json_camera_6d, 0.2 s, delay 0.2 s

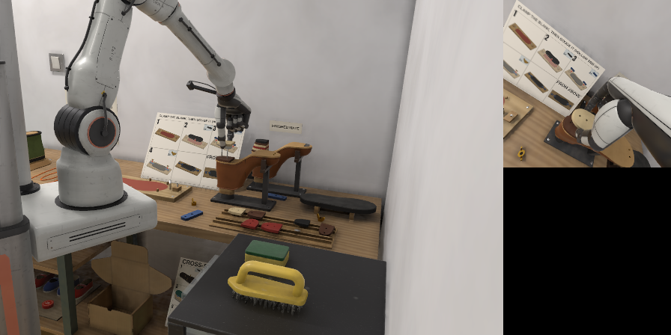R -92 -97 1510, -6 95 30, 31 -26 91, 29, tips 22 32 176, 22 101 178, 9 64 89, -14 61 79, -31 59 72. Base. Camera 577, 5 -96 -29
{"arm": {"position": [-0.092, -0.097, 1.510], "rotation": [-0.950, -0.143, 0.277, 0.306, -0.265, 0.914], "gripper": 0.029, "thumb": [0.022, 0.032, 0.176], "index": [0.022, 0.101, 0.178], "middle": [0.009, 0.064, 0.089], "ring": [-0.014, 0.061, 0.079], "little": [-0.031, 0.059, 0.072]}, "base": [0.000, 0.000, 0.000]}

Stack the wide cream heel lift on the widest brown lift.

{"arm": {"position": [-0.093, -0.080, 1.515], "rotation": [-0.950, -0.151, 0.275, 0.307, -0.268, 0.913], "gripper": 0.013, "thumb": [0.022, 0.041, 0.174], "index": [0.023, 0.091, 0.176], "middle": [0.009, 0.064, 0.089], "ring": [-0.014, 0.061, 0.079], "little": [-0.031, 0.059, 0.072]}, "base": [0.000, 0.000, 0.000]}
